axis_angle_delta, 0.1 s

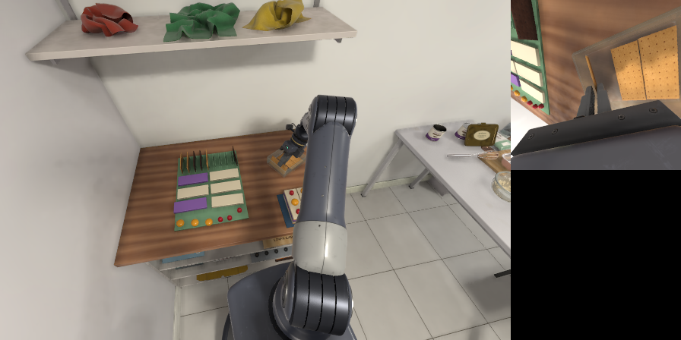R 588 -148 42, -1 45 -89, 39 -82 -42, 8. Base. Head -16 50. Camera 16 132 741, 62 -17 -77, -27 -96 0

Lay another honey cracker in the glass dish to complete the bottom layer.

position: 0.0 0.0 0.0; rotation: -0.63 -0.70 -0.35 0.1; gripper: 1.0
base: 0.0 0.0 0.0
head: 0.1 0.0
